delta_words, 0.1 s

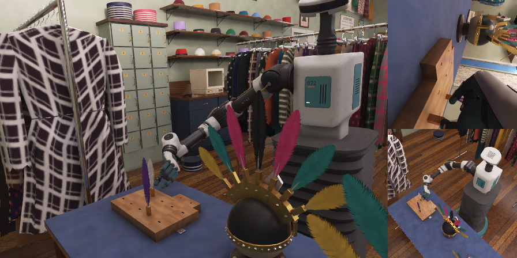R -151 428 982, -57 58 -58, 68 -5 -73, 15, tips 15 25 125, 15 68 125, 7 42 71, -10 41 64, -22 40 58. Base. Camera 506, -1 21 98, 100 5 0

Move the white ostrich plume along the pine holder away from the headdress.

R right 22 up 9 near 12 tipaway 5 ccw 1 tipright 6 open 1t500500500i500500500m500500502r500500501l500500501 B500500500
